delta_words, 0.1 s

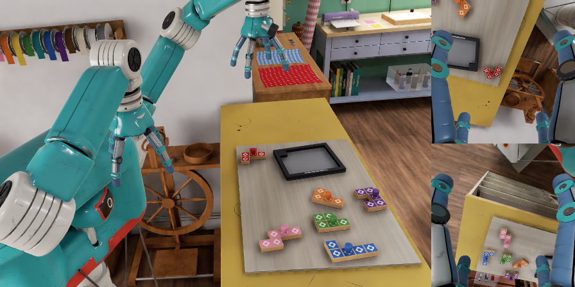R -190 395 620, 0 100 0, 46 0 89, 126, tips 0 -73 123, 72 0 123, 0 72 123, -72 0 123. L 85 316 918, -1 100 0, -46 0 -89, 126, tips 0 73 123, 73 0 123, 0 -73 123, -73 0 123. Base. Camera 770, -5 51 86, 100 9 0

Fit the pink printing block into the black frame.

R right 0 L away 1 tipaway 0 B522504447
